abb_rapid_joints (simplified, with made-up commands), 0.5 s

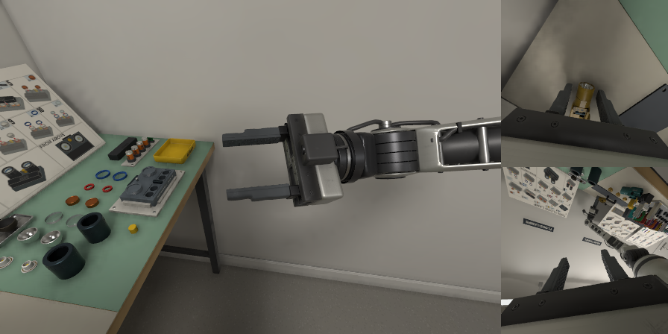R joints 117 56 -126 127 37 32 18, 342 -12 240, -3 100 0, -82 -2 -57, 60. L joints 29 96 -44 63 102 -79 -16, 287 682 20, 0 -1 -100, 27 -96 1, 46. Torso joints 368. Base. Camera 127 -9 397, 80 -9 -59, -11 -99 0
T_ROB_R: MoveAbsJ [116.7,56.1,-125.5,126.8,37.4,31.8,17.6], v10, fine, tool0;
T_ROB_R: g_MoveTo 60.4;
T_ROB_L: MoveAbsJ [28.7,95.5,-44.3,63.2,101.8,-78.6,-15.6], v10, fine, tool0;
T_ROB_L: g_MoveTo 45.9;
Set_torso [368.5];
Set_base [0.0,0.0,0.0];

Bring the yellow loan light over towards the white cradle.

T_ROB_L: MoveAbsJ [28.6,95.6,-44.5,63.4,102.0,-78.4,-15.5], v10, fine, tool0;
T_ROB_L: g_MoveTo 1.0;
Set_base [0.1,0.0,0.0];
